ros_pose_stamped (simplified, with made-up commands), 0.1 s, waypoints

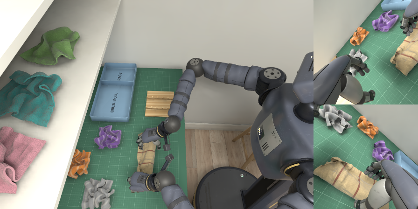R 569 -83 842, -2 0 -100, 100 -3 -2, 68, tips 15 5 125, 21 88 125, 4 88 125, -12 88 122, -27 89 109. L 589 122 888, 0 0 -100, -94 34 0, 45, tips 15 -17 124, 24 -77 126, 6 -77 125, -10 -40 66, -21 -39 59. Base. Camera 513 447 1840, 3 -63 -78, -100 -4 0
right_pose: {position: {x: 0.5690, y: -0.0832, z: 0.8415}, orientation: {x: -0.719, y: -0.695, z: 0.007, w: 0.007}}
right_gripper: {position: 0.0678}
right_thumb: {thumb_x: 0.0154, thumb_y: 0.0051, thumb_z: 0.1246}
right_index: {index_x: 0.0206, index_y: 0.0876, index_z: 0.1253}
right_middle: {middle_x: 0.0042, middle_y: 0.0882, middle_z: 0.1254}
right_ring: {ring_x: -0.0125, ring_y: 0.0878, ring_z: 0.1215}
right_little: {little_x: -0.0273, little_y: 0.0894, little_z: 0.1089}
left_pose: {position: {x: 0.5894, y: 0.1218, z: 0.8877}, orientation: {x: -0.574, y: 0.819, z: 0.000, w: 0.000}}
left_gripper: {position: 0.0451}
left_thumb: {thumb_x: 0.0146, thumb_y: -0.0166, thumb_z: 0.1243}
left_index: {index_x: 0.0242, index_y: -0.0768, index_z: 0.1256}
left_middle: {middle_x: 0.0061, middle_y: -0.0765, middle_z: 0.1254}
left_ring: {ring_x: -0.0099, ring_y: -0.0400, ring_z: 0.0658}
left_little: {little_x: -0.0212, little_y: -0.0388, little_z: 0.0592}
base: {forward: 0.0000, left: 0.0000, turn_left: 0.000}

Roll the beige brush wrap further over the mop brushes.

right_pose: {position: {x: 0.5690, y: -0.0832, z: 0.8315}, orientation: {x: -0.713, y: -0.701, z: 0.003, w: 0.004}}
right_gripper: {position: 0.0588}
right_thumb: {thumb_x: 0.0154, thumb_y: 0.0099, thumb_z: 0.1246}
right_index: {index_x: 0.0207, index_y: 0.0850, index_z: 0.1253}
right_middle: {middle_x: 0.0042, middle_y: 0.0876, middle_z: 0.1253}
right_ring: {ring_x: -0.0125, ring_y: 0.0874, ring_z: 0.1215}
right_little: {little_x: -0.0273, little_y: 0.0893, little_z: 0.1090}
left_pose: {position: {x: 0.5887, y: 0.1368, z: 0.8877}, orientation: {x: -0.575, y: 0.818, z: 0.001, w: -0.001}}
left_gripper: {position: 0.0445}
left_thumb: {thumb_x: 0.0147, thumb_y: -0.0164, thumb_z: 0.1243}
left_index: {index_x: 0.0241, index_y: -0.0761, index_z: 0.1256}
left_middle: {middle_x: 0.0061, middle_y: -0.0763, middle_z: 0.1253}
left_ring: {ring_x: -0.0100, ring_y: -0.0402, ring_z: 0.0658}
left_little: {little_x: -0.0215, little_y: -0.0394, little_z: 0.0596}
base: {forward: 0.0000, left: 0.0000, turn_left: -0.001}
